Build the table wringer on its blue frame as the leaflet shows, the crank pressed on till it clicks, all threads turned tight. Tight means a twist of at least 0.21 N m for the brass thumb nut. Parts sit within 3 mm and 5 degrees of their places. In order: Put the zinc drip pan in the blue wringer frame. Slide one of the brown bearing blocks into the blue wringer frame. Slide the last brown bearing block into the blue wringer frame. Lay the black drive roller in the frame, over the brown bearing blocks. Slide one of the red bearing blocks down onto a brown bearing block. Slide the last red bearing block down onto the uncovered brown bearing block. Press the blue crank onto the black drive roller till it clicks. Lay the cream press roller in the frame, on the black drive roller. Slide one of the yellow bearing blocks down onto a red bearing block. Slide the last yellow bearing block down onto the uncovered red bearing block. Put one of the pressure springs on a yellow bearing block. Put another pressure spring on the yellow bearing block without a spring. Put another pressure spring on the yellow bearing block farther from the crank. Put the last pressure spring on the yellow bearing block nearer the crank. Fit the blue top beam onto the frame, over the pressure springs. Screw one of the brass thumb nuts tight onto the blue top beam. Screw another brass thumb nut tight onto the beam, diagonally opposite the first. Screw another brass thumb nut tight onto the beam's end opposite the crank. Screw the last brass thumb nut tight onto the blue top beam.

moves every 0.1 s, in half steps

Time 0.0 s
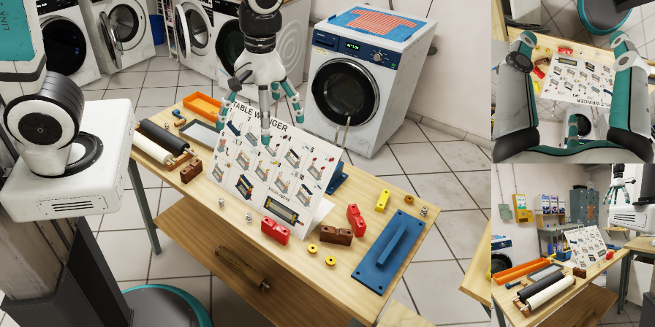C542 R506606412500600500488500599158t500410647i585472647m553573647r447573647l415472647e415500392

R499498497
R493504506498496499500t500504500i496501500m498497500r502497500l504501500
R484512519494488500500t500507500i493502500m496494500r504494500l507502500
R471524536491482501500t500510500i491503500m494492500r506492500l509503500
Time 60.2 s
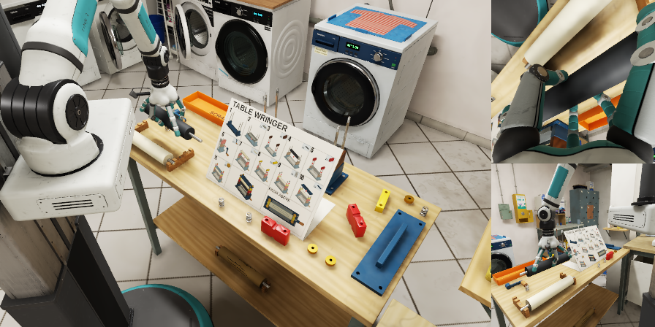C542 R428682519500600501572499570057t500473646i610464630m524534650r476534650l388464629e418535460

R568408439498512499500
R573410441498508499500
R580414446498506499500
R587418451
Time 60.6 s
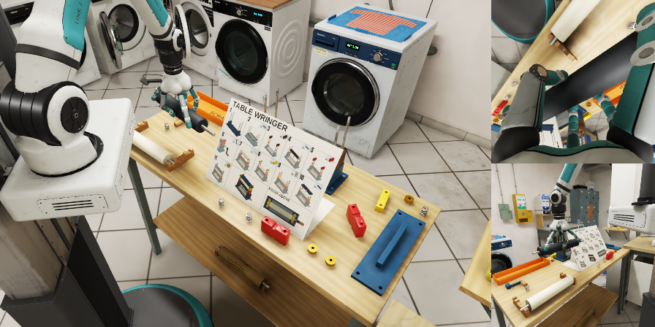C542 R442665507500600501576500565057t500473646i610464630m524533650r476534650l388464629e424521444

R593422456498500499500
R599428463500496500500
R605434469500492500500
R609440475498488499500
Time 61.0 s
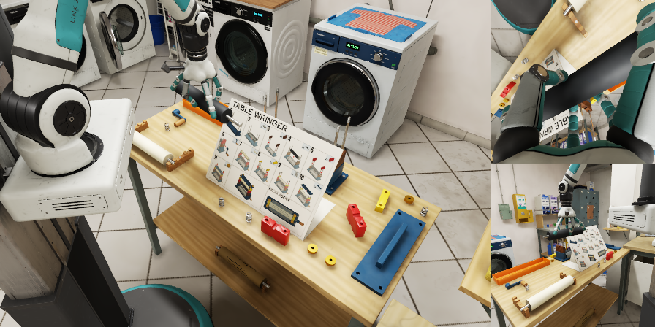C542 R463650499499600501575500566057t500473646i610464630m524534650r476534650l388464629e430515433

R614444479499486497500
R616448485499484497500
R617454487501484498500
R619460490501486498500
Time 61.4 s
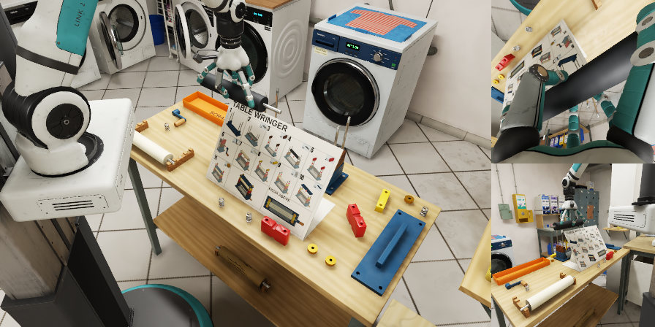C542 R491638495500600500566500575057t500473646i610464630m524534650r476534650l388464629e439516430

R619464490501486498500
R620472490498488499500
R621482493
R617500498501500498500
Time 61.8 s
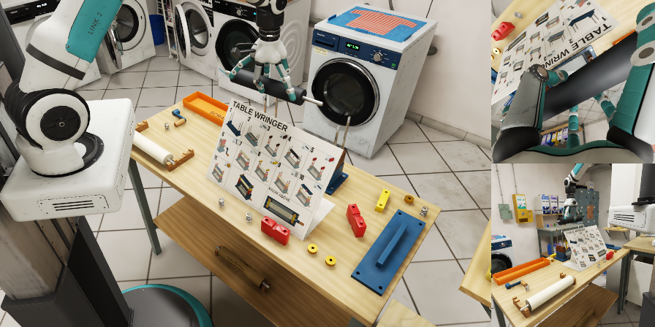C542 R518634493499600499560501580057t500473646i610464630m524534650r476534650l388464629e452525431

R612514500501504498500
R601526502501508498500
R585532504502510496500
R563542504502508496500
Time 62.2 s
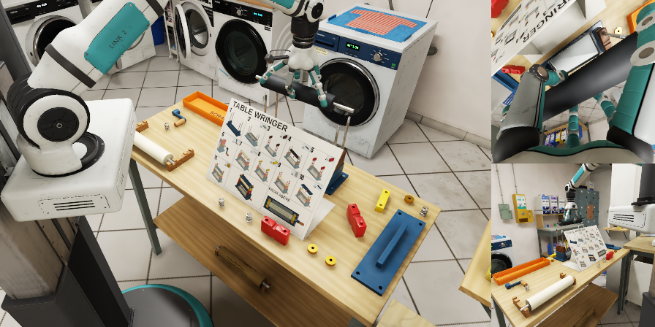C542 R541640494499600499564501577057t500473646i610464630m524534650r476534650l388464629e465541435

R542552502501506498500
R522568500
R506580500
R498586499
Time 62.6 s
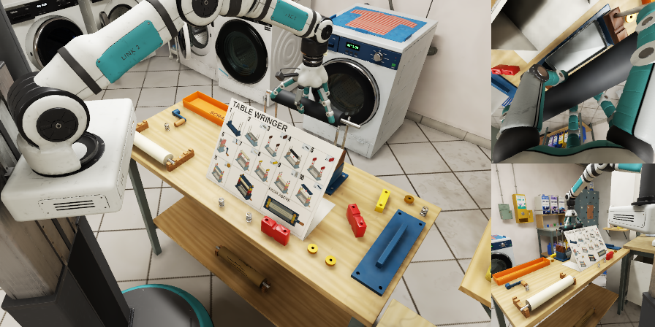C542 R548656494499600499566501575057t500473646i610464630m524534650r476534650l388464629e472554438

R496584498
R497572497
R499556497
R499538497
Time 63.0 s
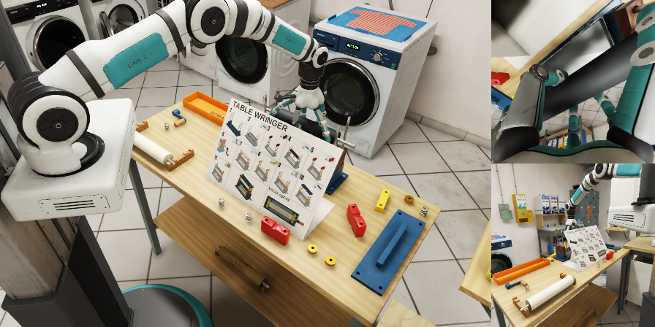C542 R548674495500600499566501575057t500473646i610464630m524534650r476534650l388464629e475564440

R497522497
R497506497
hold
hold
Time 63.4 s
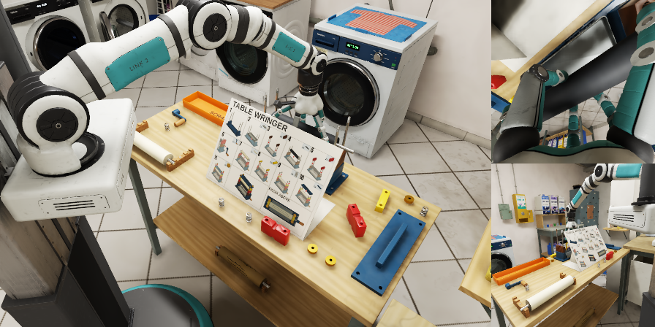C542 R548678494500600500566500575057t500473646i610464630m524534650r476534650l388464629e475566441

hold
hold
R496492498
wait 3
R500496496500502496500
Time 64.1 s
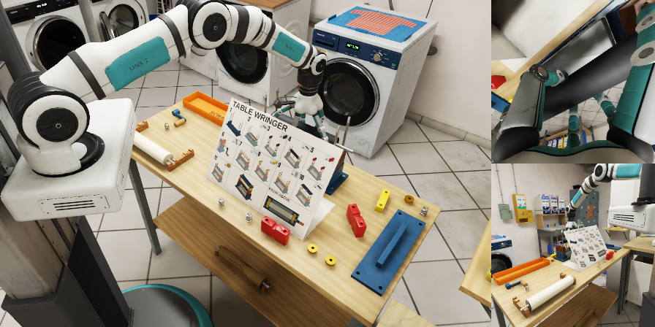C542 R547678495500600500566500575057t500473646i610464630m524534650r476534650l388464629e475566441

R501500492496502494500
R501506492496502494500
R500512496497502497500
R494510500
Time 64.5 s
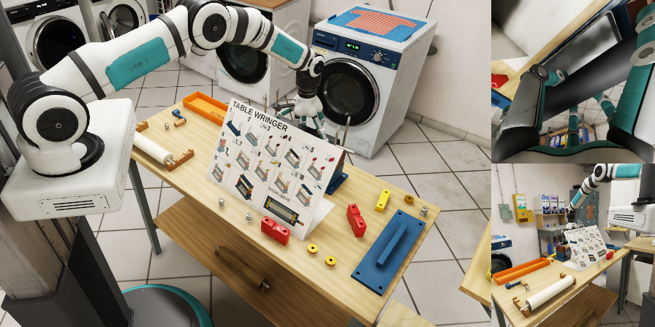C542 R548680494503600497567500574057t500473646i610464630m524534650r476534650l388464629e475567442

R490504503
R492498503502500501500
R494498500506500502500
R496498498507500505500
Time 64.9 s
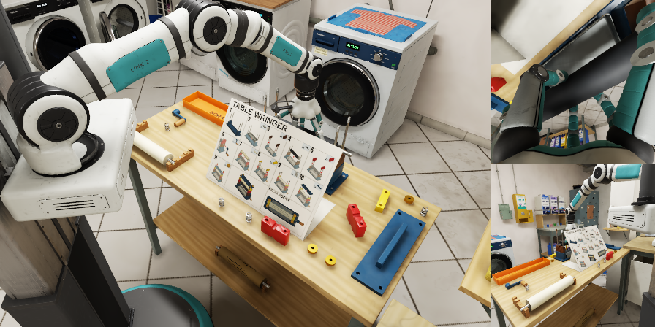C542 R547683495502600498567500574057t500473646i610464630m524534650r476534650l388464629e475568442

R499500497505500504500
R500508496503500503500
R500514494503500503500
R500514496
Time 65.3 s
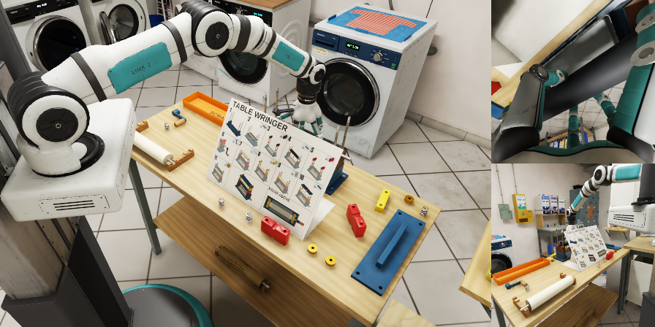C542 R547686494499600501567500574057t500473646i610464630m524534650r476534650l388464629e476571441

R499510497
R499502497
R497496497
hold
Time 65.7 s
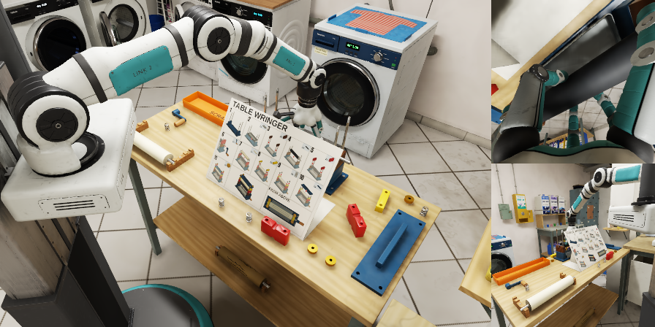C542 R547688494499600501567500574057t500473646i610464630m524534650r476534650l388464629e477573441

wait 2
Rt500494500m504506500r496506500
Rt500491500m507509500r493509500
Rt500489500m507510500r493510500
R497504497t500495500m504506499r495506499
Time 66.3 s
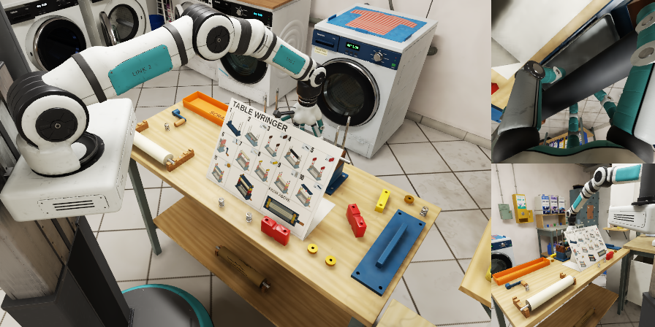C542 R547687494499600501567500574074t500465646i610464630m529541651r471541650l388464629e477572441

R497506497t500501501m501501498r499501498
Rt500504501m500500498r499499498
Rm500499498r500499498
Rm500499498r500499498
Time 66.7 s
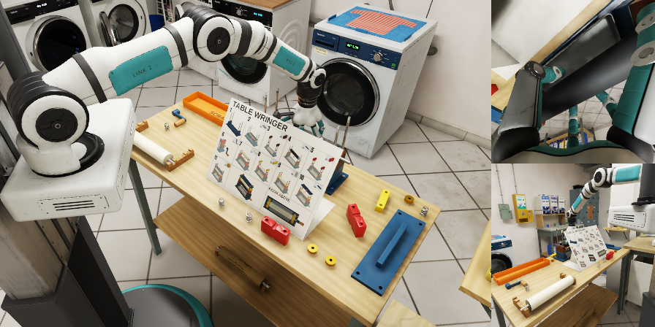C542 R547688494499600501567500574075t500467647i610464630m530542648r470542648l388464629e477573441

hold
Rm500500499
hold
hold
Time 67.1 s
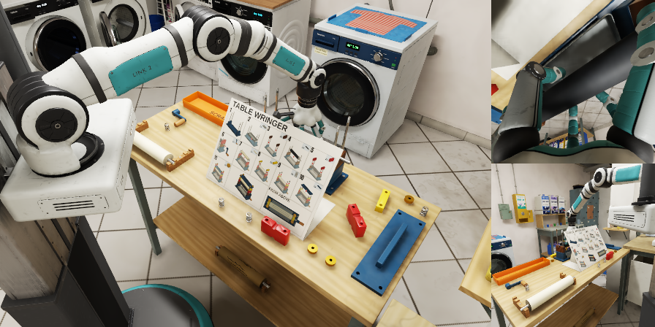C542 R547688494499600501567500574074t500467647i610464630m530541647r470541647l388464629e477573441

hold
hold
R499484497
R499470497
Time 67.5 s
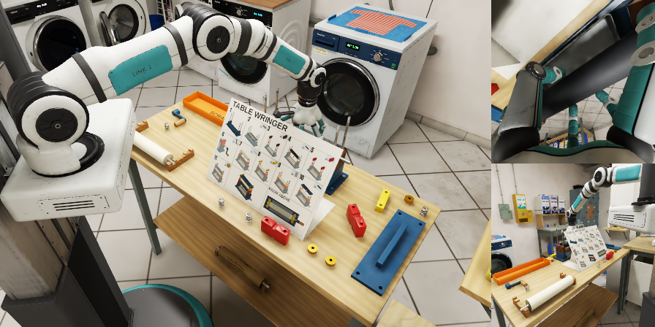C542 R548686494499600501567500574074t500467647i610464630m530541647r470541647l388464629e477572441

R497458497
R497454497
R498458499
R498470499
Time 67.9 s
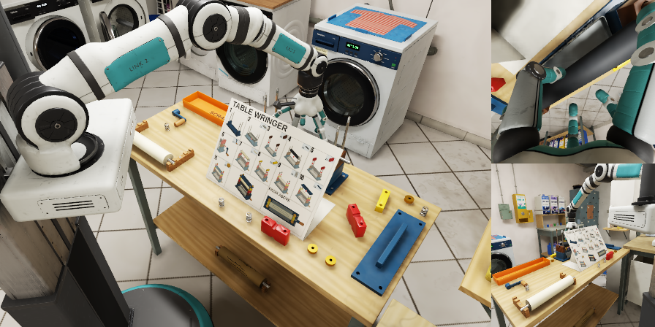C542 R547678494499600501567500574074t500467647i610464630m530541647r470541647l388464629e476566440

R497484497
hold
hold
hold
R497480497502500501500t500478500i443519516m502503500r498503500l559519518
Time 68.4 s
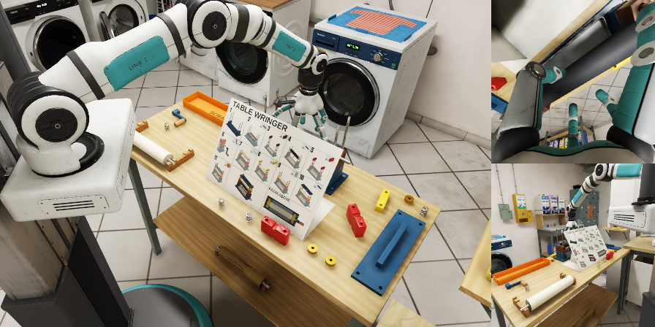C542 R547677494499600501567500574074t500467647i610464630m530541647r470541647l388464629e475565440

R497460497503500503500t500474500i446518516m504506500r495506500l556518518
R495434496505500504500t500475499i459513510m506509500r494508500l543514510
R492416493507502505500t500484499i491503501m507510500r493509500l510503500
R487396484509504506500r495507500l498500500
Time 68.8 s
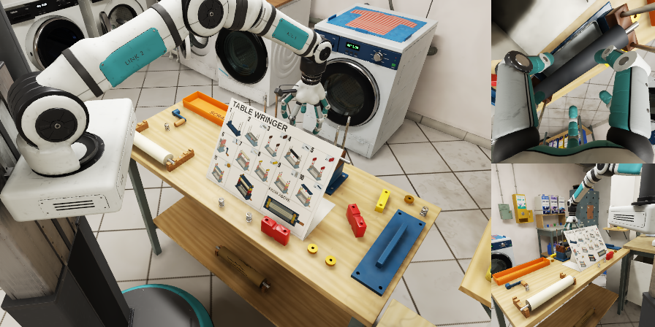C542 R547664494496600504568499574106t500439646i560480647m536549647r464549647l440480647e474556437

R483386474511510509500l497499500
R475390451511518509500
R466406430510528506500
R457434409510540506500
